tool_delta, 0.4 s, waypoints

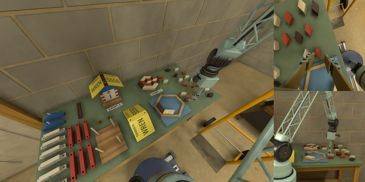R 434 600 443, -2 100 -1, 2 -1 -100, 46. Base. Camera 671, 0 77 64, 100 0 0

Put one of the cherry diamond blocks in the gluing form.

R510493505502502499500 B500500500
